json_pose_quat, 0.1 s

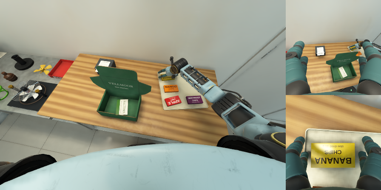R 636 -245 32, 50 2 -87, 4 -100 0, 112, tips 19 -65 131, 19 65 131, -19 65 131, -19 -65 131. L 367 321 562, 79 -47 -39, -46 -88 13, 112, tips 19 66 131, 19 -66 131, -19 -66 131, -19 66 131. Base. Head -5 60. Camera 119 -5 647, 49 -5 -87, -9 -100 0
{"right": {"position": [0.636, -0.245, 0.032], "rotation": [0.005, -0.966, -0.022, -0.258], "gripper": 0.112, "thumb": [0.019, -0.065, 0.131], "index": [0.019, 0.065, 0.131], "middle": [-0.019, 0.065, 0.131], "ring": [-0.019, -0.065, 0.131]}, "left": {"position": [0.367, 0.321, 0.562], "rotation": [0.186, 0.817, -0.165, 0.521], "gripper": 0.112, "thumb": [0.019, 0.066, 0.131], "index": [0.019, -0.066, 0.131], "middle": [-0.019, -0.066, 0.131], "ring": [-0.019, 0.066, 0.131]}, "base": [0.000, 0.000, 0.000], "head": [-0.091, 1.053]}

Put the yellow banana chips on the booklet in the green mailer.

{"right": {"position": [0.636, -0.245, 0.031], "gripper": 0.100, "thumb": [0.019, -0.054, 0.131], "index": [0.019, 0.059, 0.131], "middle": [-0.019, 0.055, 0.131], "ring": [-0.019, -0.054, 0.131]}}
